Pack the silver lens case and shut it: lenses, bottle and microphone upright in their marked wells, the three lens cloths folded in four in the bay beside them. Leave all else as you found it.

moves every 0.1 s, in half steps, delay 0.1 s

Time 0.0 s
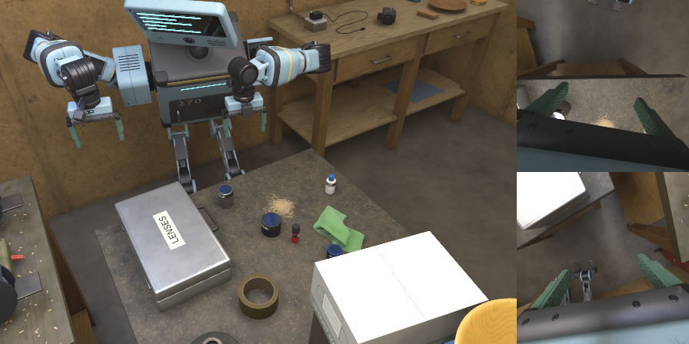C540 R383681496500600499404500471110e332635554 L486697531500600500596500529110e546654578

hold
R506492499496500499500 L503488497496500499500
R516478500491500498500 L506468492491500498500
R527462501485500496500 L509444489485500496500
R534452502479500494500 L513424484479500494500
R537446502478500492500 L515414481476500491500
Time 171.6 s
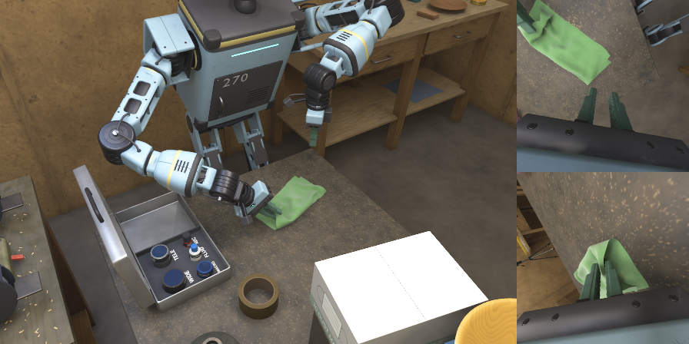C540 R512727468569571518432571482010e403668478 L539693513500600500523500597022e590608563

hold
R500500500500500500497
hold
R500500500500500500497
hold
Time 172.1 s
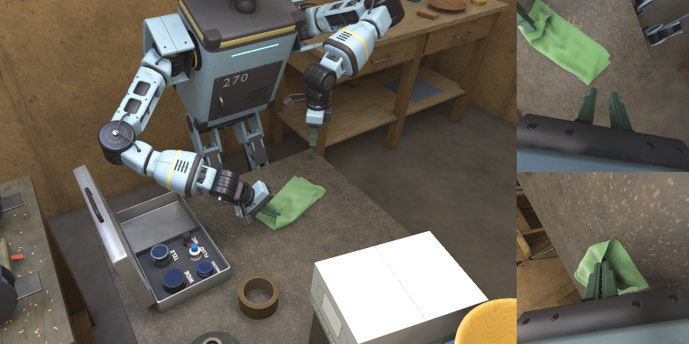C540 R512727468569571518432571482002e403668478 L539693513500600500523500597022e590608563

hold
R498500499500498500504
R497498495500494500500
R495498491502488501500
R497498487500484500500
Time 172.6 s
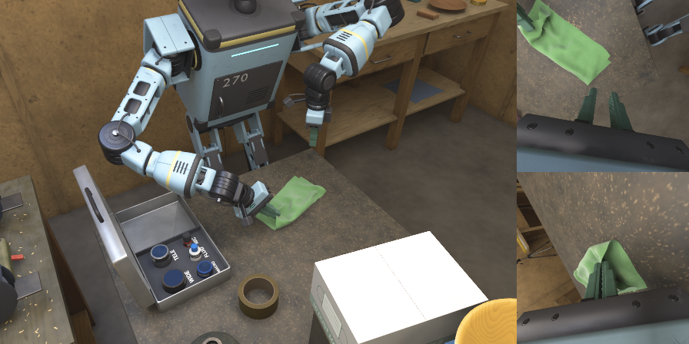C540 R512726467568571520432571479002e403669478 L539693513500600500523500597022e590608563

R499498486500482500500
R497498487500480500500
R499498486500478500500
R501502486500476500500
R503502484500476500500
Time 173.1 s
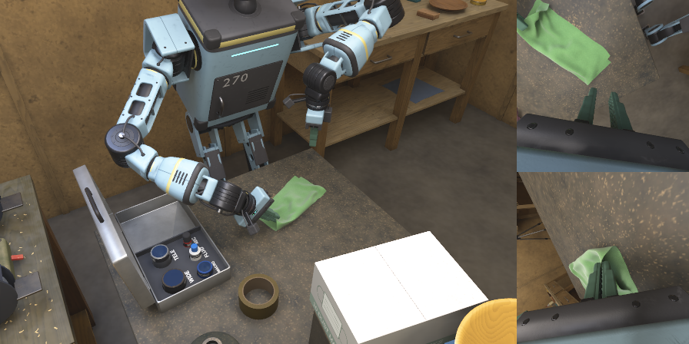C540 R511726463563571533437571467002e408670477 L539693513500600500523500597022e590608563

R504506485500478500500e539500493
R507506485500478500500e542500493
R506506487500478500500e543502494
R508510491500482500500
R509508492500484500500
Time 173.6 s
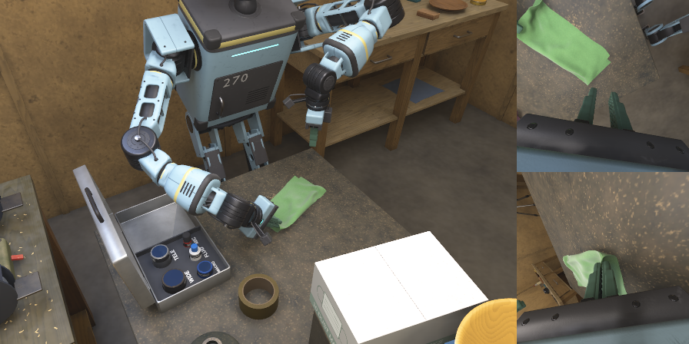C540 R513728459554570546446571455002e419671475 L539693513500600500523500597022e590608563

R508506496499488502500
R507504498497492500500
R503504500500496500500
hold
R498500499500500500500
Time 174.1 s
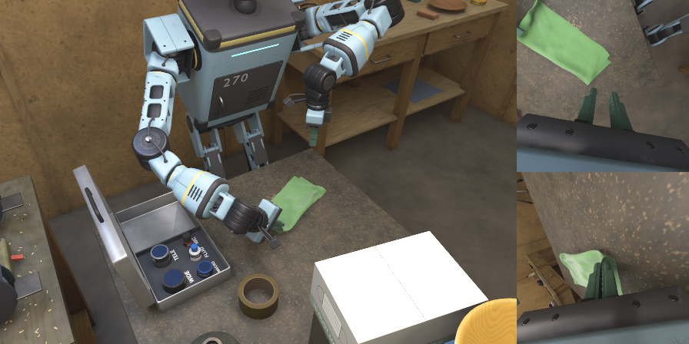C540 R514729458550571550450571451002e426672475 L539693513500600500523500597022e590608563

hold
R500500500500500500512
hold
R500498500
hold
hold
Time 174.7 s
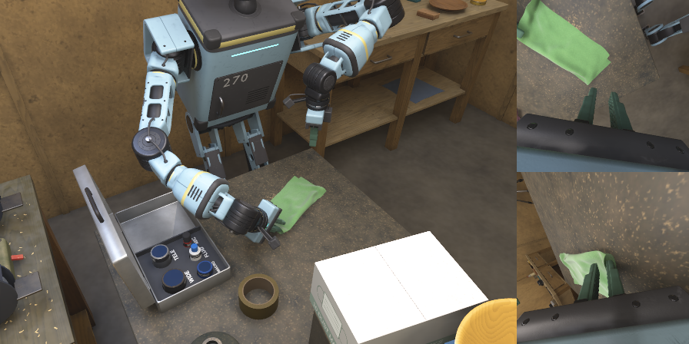C540 R514729458550571550450571451014e426672475 L539693513500600500523500597022e590608563

hold
hold
hold
hold
hold
R497498497
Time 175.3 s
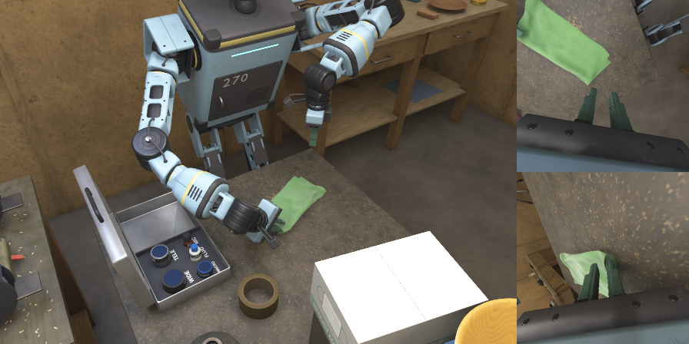C540 R514729458550571550450571451014e426672475 L539693513500600500523500597022e590608563

R495496493
R492494491
R490492490
R489490486
R487488481
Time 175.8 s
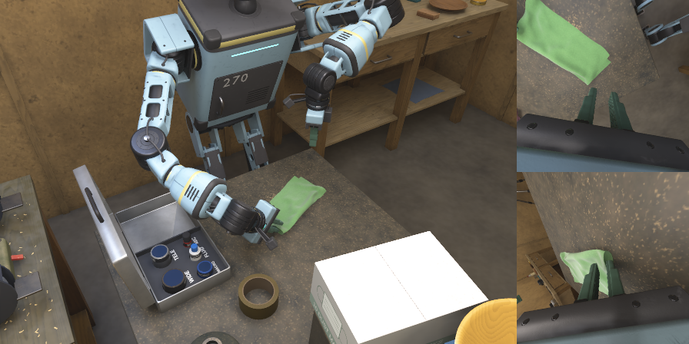C540 R512727456550571550450571451014e426671475 L539693513500600500523500597022e590608563

R482486478
R482484478
R488484490492500504500
R493484502484498507500
R496482512477498512500
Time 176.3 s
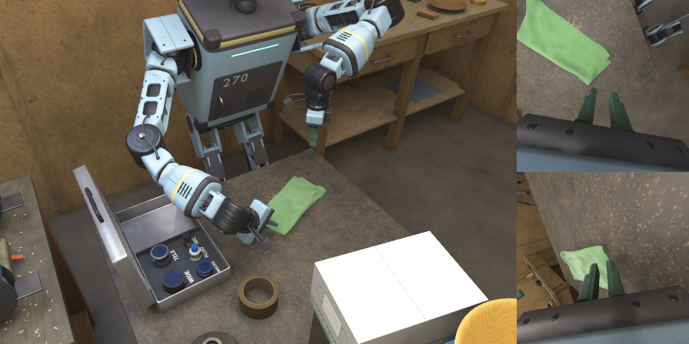C540 R508723452549574547448568448014e423669474 L539693512500600500523500597022e590608563

R496480515475498515500
R493476515473498517500e479458491
R493476515470498517500e485456490
R495474516468498518500
R493474518468496518500
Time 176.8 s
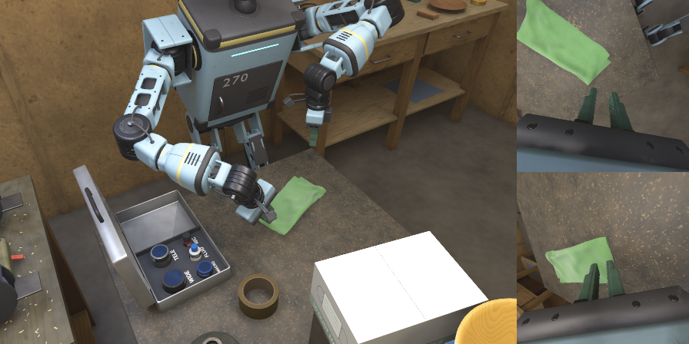C540 R507717456536590526441544432014e417659472 L539693513500600500523500597022e590608563

R493472518469496519500
R493474515470498517500
R494476513472498516500
R494478513475498515500
R497480513477498512500
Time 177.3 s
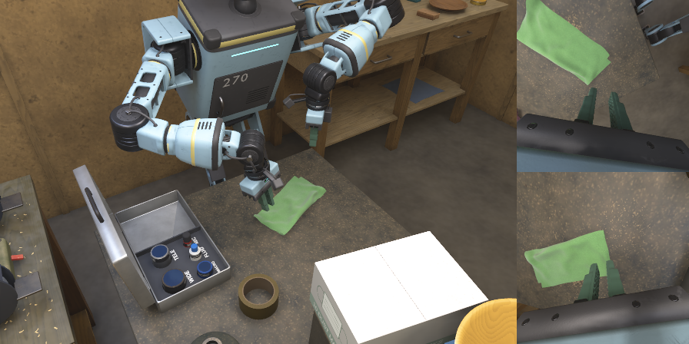C540 R505710460520598500438513423014e417651470 L539693513500600500523500597022e590608563

R497486510481498510500
R498492506489498507500
hold
R500500500
hold
R500500500500500500540
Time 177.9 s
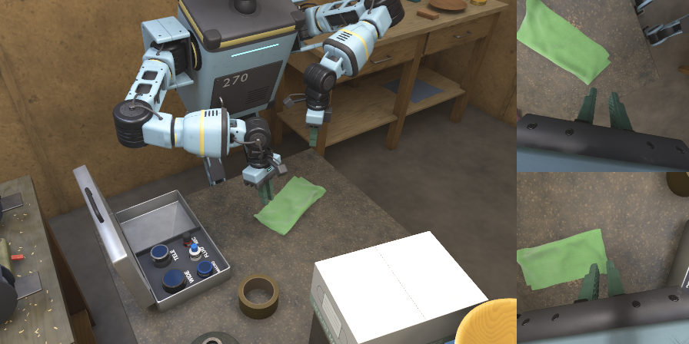C540 R504708462514598489439500421014e420647470 L539693513500600500523500597022e590608563

R503500503503500503540 L503502503499496504500
R506502508505500507540 L505502504497490510500
R511502509505500509540 L508504506493484518500
R512504510507500511538e530492498 L509504508492482522500
R513504513508500509500 L510504510492482522500
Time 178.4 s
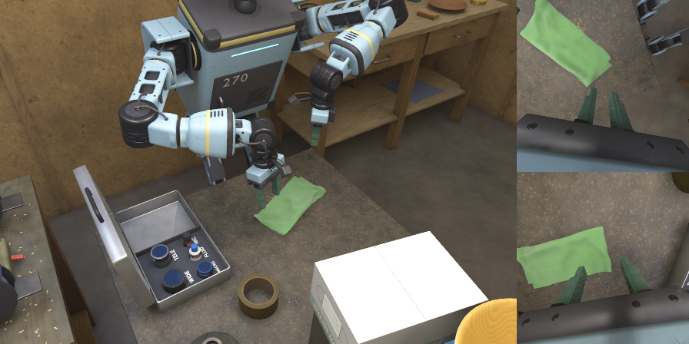C540 R506708464509599493439500421064e424647469 L541694514491600496514505599022e594609566

R513502513508500509500 L508504509492482522500
R511504512510500510500 L509504508492480522500e536518542
R514504514507500511500 L509504508494480523500e534518543
R516508521503500505500 L511502509493482525500
R520512526 L511504509491482524500
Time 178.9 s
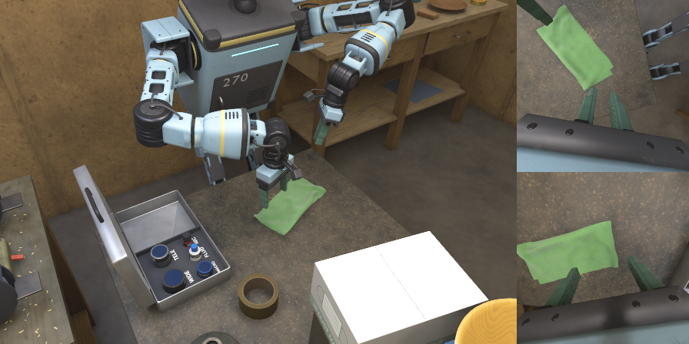C540 R510709467500600500439500421080e433647469 L543695516471595486494512599022e605614578

R523516529 L509504508492480522500
R524514527 L509502508492480522500
R523514529 L512502507492480522500
R523514529 L512502507492482522500
R523514529 L512502507492482522500
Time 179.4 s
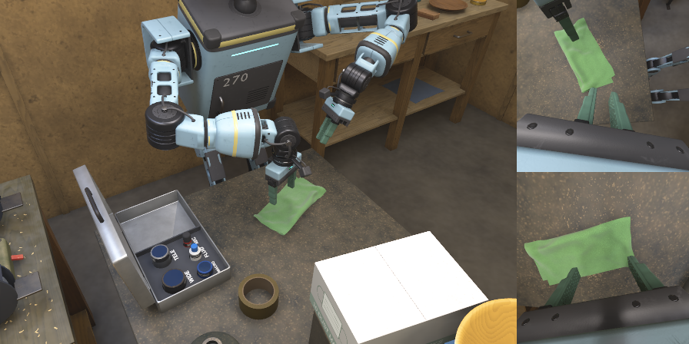C540 R516713475500600500439500421080e439649470 L546695518456585472472516595022e613622591

R521514528 L512502507494480523500
R521514528 L512502507494480523500
R523514526e529504506 L512502507492482522500
R519516524 L513502506492482522500e512524549
R515516517 L513500506491480524500
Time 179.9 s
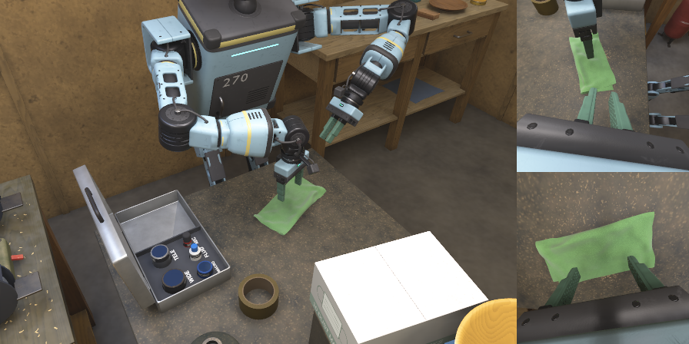C540 R522717483500600500439500421080e446652472 L550696520445572458452514587022e618631604

R506518508 L512500507491480524500
R502520501 L514502509492480522500
R500520500 L515502507492482522500
R499520502 L513500506492482522500
R500520500 L513500506492480522500
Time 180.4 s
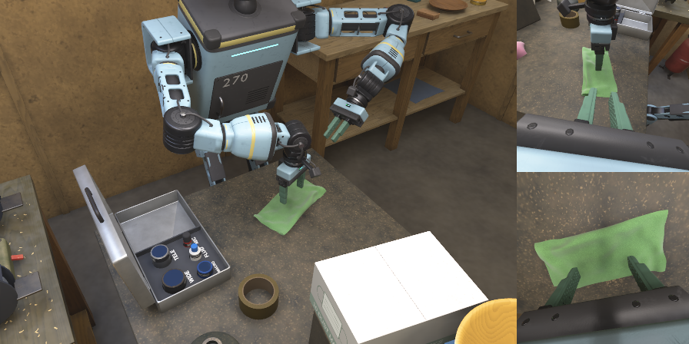C540 R523722484500600500439500421080e449654473 L553696521440555443435508576022e619639617

R500518500 L515500507492482522500
R500514500 L512500507493486518500
R500510500 L509500505496490512500
L504500501498494506500
hold
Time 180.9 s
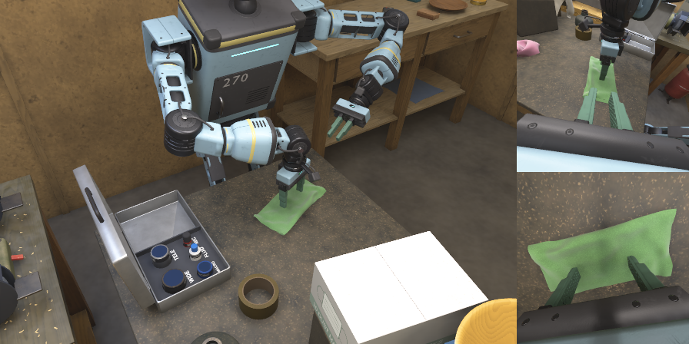C540 R523726484500600500439500421080e449657473 L556696523441543432425500566022e619646627

hold
R500500500
R500504500
R500508500
R500512500
R500512500
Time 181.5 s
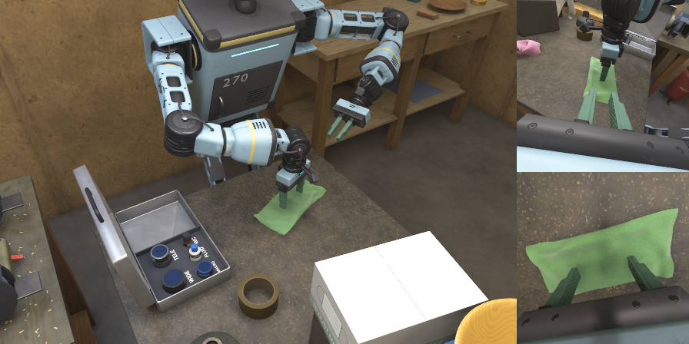C540 R523727484500600500439500421080e449657473 L556696523441542431424500565022e619647628

R500510500
R500510500
R500510500
R500510500
R500510500
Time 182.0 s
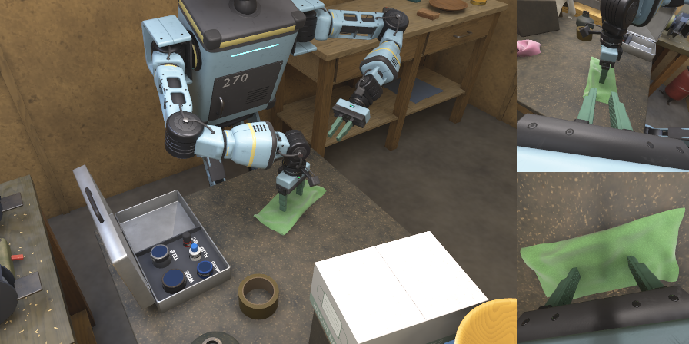C540 R523730484500600500439500421080e449659474 L556696523441542431424500565022e619647628

R500510500
R500508500
R500506500
R500506500
R500506500
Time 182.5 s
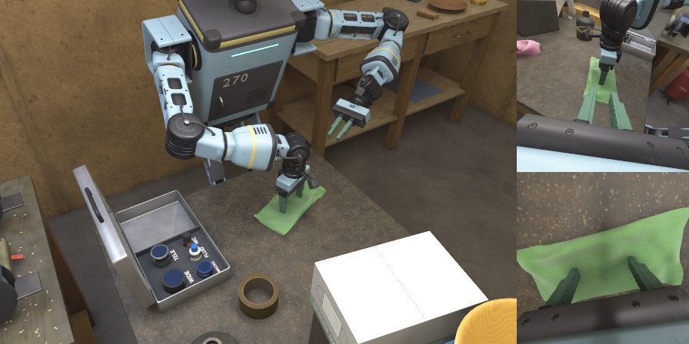C540 R523732484500600500439500421080e449660474 L556696523441542431424500565022e619647628

R500506500
R500500500
hold
hold
hold
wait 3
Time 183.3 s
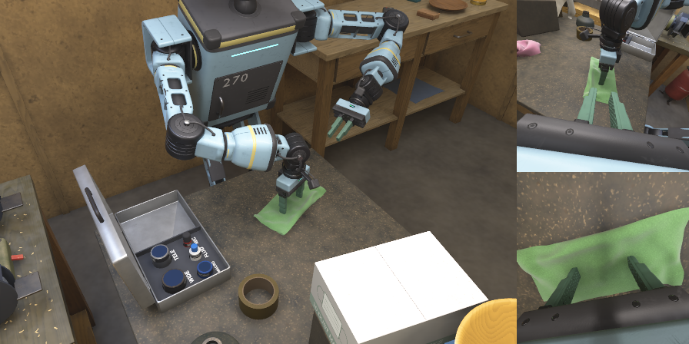C540 R524733484500600500439500421080e449660474 L556696523441542431424500565022e619647628

R499504502
R499506502
R500508500
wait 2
R499508502502500501493
hold
R499508502500500500493
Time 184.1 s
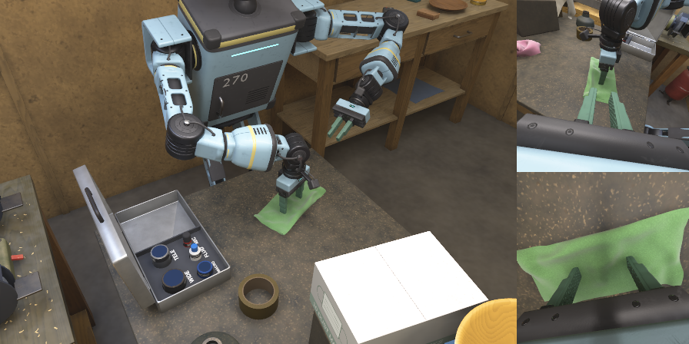C540 R524733484500600500439500421073e449661474 L556696523441542431424500565022e619647628

R499506502500500500493
R498506499502500501493
R498506499502500501493
R498506499500500500493
R499506502500500500493
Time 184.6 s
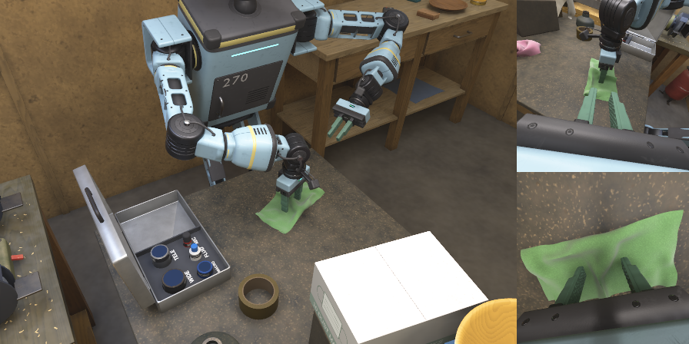C540 R524733484500600500439500421056e449661474 L556696523441542431424500565022e619647628

R499508502500500500493
R499506502502500501493
R499506502502500501493
R500508500500500500493
R499508502500500500493
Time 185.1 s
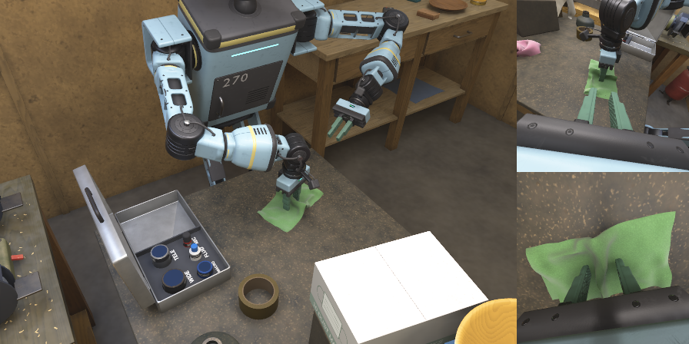C540 R524733484500600500438500421039e449661474 L556696523441542431424500565022e619647628

R497506500500500500493
R497506500502500501493
R498508499502500501493
R500508500500500500493
R499506502500500500493
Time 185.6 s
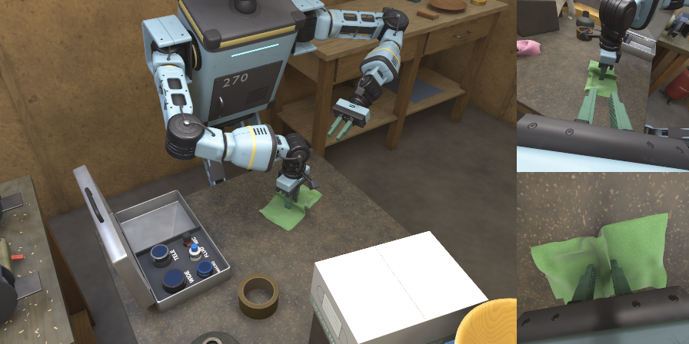C540 R524733484500600500438500421022e449661474 L556696523441542431424500565022e619647628

R499506502502498501493
R497508500502500501493
R499508502500500500494
R499506502500500500495
hold
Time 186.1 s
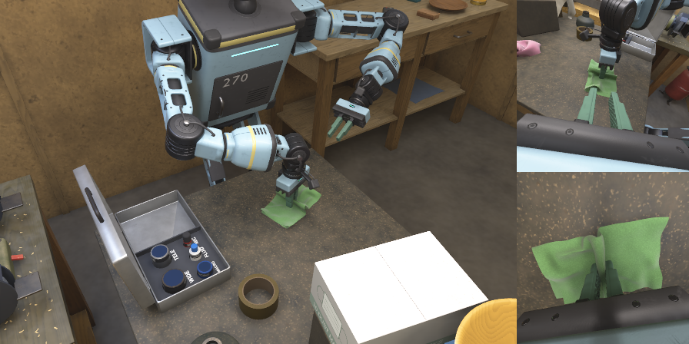C540 R523733484500600500439500421009e449661474 L556696523441542431424500565022e619647628

R499508502502500501497
hold
R499506502500500500497
hold
R498508499
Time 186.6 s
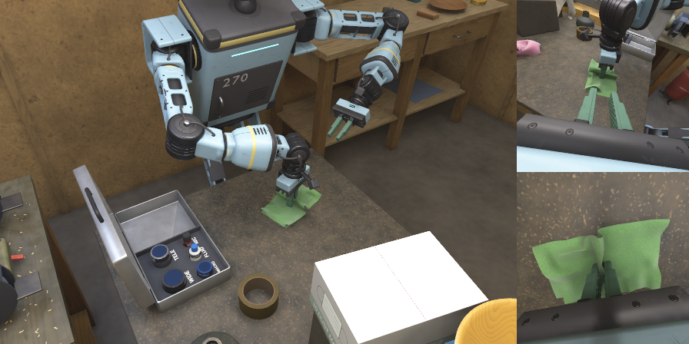C540 R523733484500600500439500421007e449661474 L556696523441542431424500565022e619647628

R498508499500500500497
hold
R498506499500500500497
hold
hold
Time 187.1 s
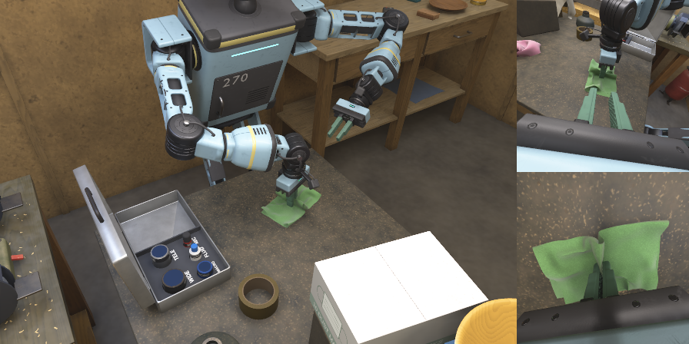C540 R524733484500600500439500421003e449661474 L556696523441542431424500565022e619647628

R498508499500500503504
hold
R498506499500500500500
hold
hold
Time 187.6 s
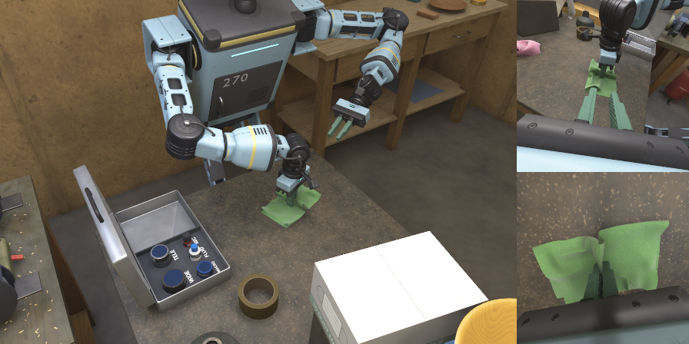C540 R524733484500600500439500421003e449661474 L556696523441542431424500565022e619647628

R498508499
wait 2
R500494500
R498488499
R500474500
R500462500
R500452500
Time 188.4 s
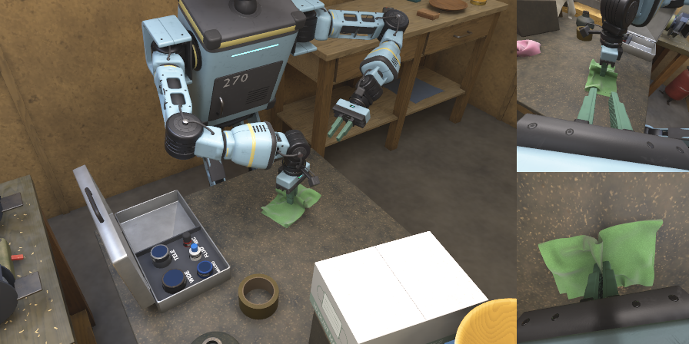C540 R523727484500600500439500421003e449658474 L556696523441542431424500565022e619647628

R500448500
R500448500500506500500
R498448499499512502500
R494450498500516503500e495468493
R490448497500518500500
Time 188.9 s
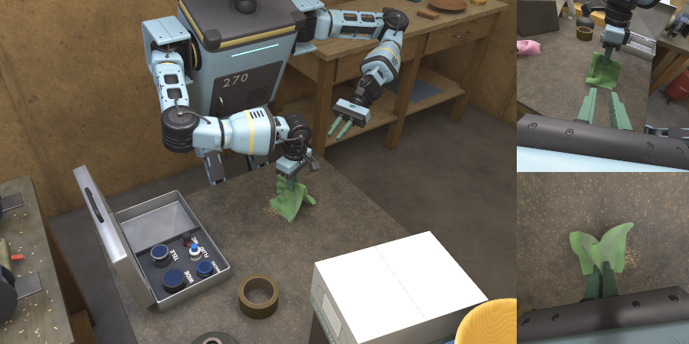C540 R523714484500600500434500425003e448653472 L556696523441542431424500565022e619647628

R487452497500516500500
R488458496500514500500
R490468497
R493478496500504500500
R496490499
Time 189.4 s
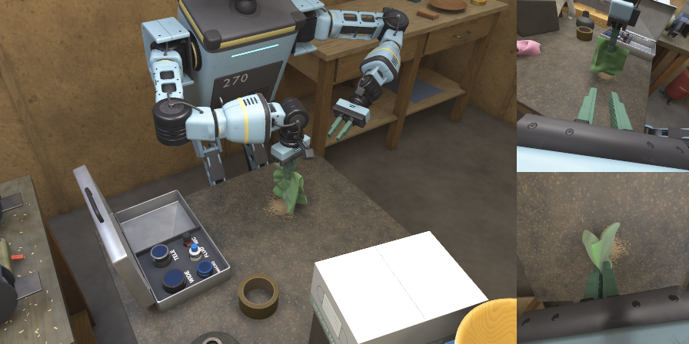C540 R520703483500600500426500433003e444647471 L556696523441542431424500565022e619647628

hold
R500500500
hold
hold
hold
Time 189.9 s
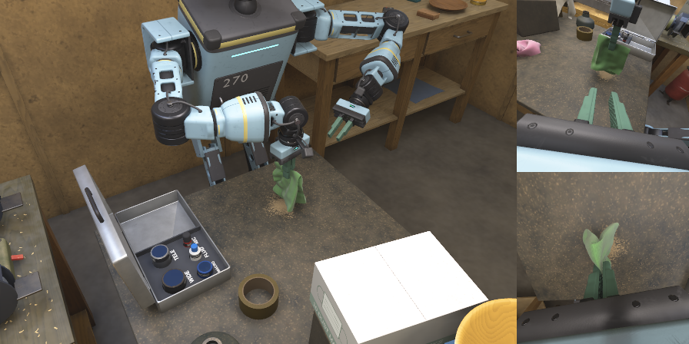C540 R520702483500600500425500434003e444646471 L556696523441542431424500565022e619647628

hold
hold
hold
R490494497499500502500
R478484495
R466476491497502503500
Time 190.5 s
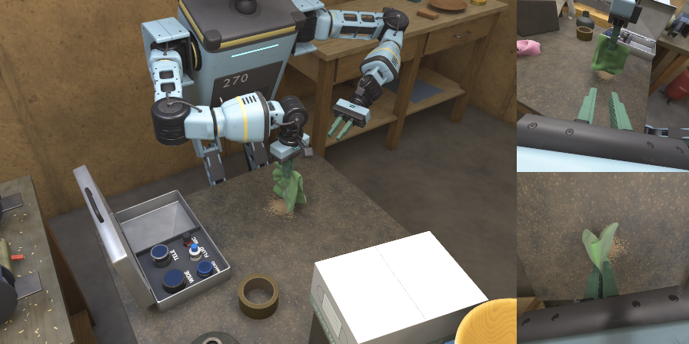C540 R519702483499600500425499433003e443646471 L556696523441542431424500565022e619647628

R456470487498504506500
R446468487496504507500
R440468485494504508500e454472496
R437472485495504509500
R437476485494504511500
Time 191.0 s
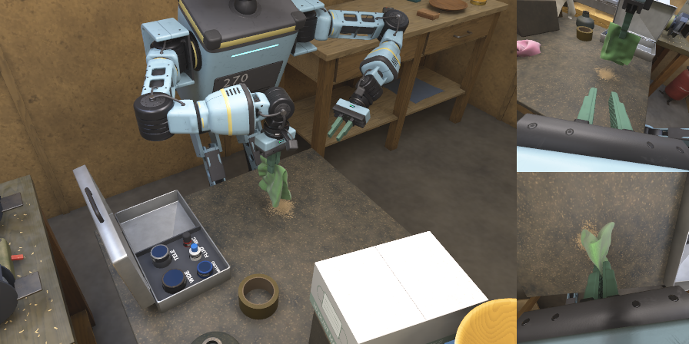C540 R506694480495600496424493436003e433641469 L556696523441542431424500565022e619647628

R435484485493506512500
R433484484491506511500
R433486484491506511500
R432488486493506512500
R430490484493506512500e451480506
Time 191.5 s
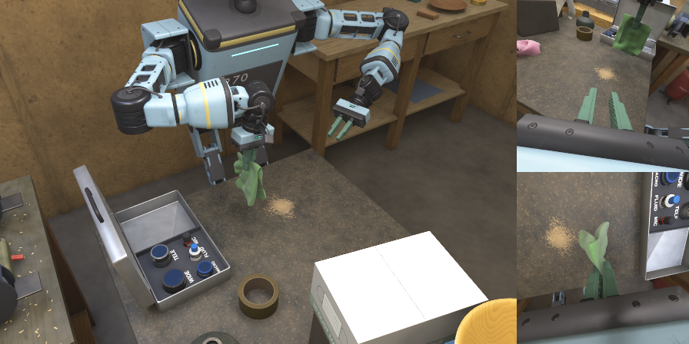C540 R488689476485598489422482440003e420637469 L556696523441542431424500565022e619647628

R430490484491506514500e454466509
R430492484493506512500e454470512
R430492484491506511500
R430496482491506511500e452484515
R431498480494506511500e450484516
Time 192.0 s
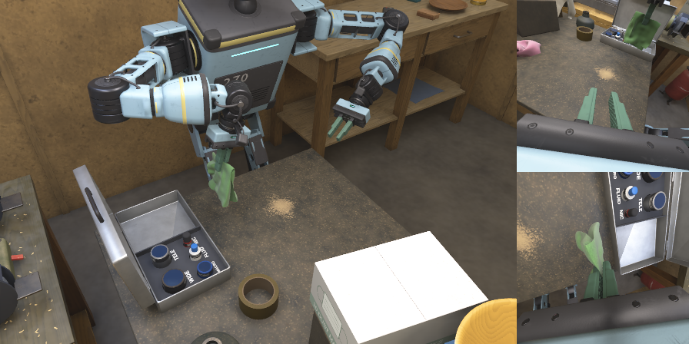C540 R469687472474595483421469447003e407631472 L556696523441542431424500565022e619647628

R432498478495504509500e446496518
R431500477494504508500e447502521
R431502477494504508500e445506523
R431504477496502507500
R432506476498502506500
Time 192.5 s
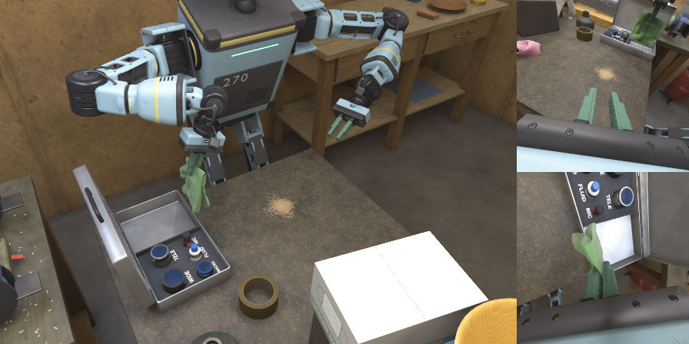C540 R450686466466592479422460452003e392630478 L556696523441542431424500565022e619647628

R435504473
R435508473
R436510474
R437514472
R439520471
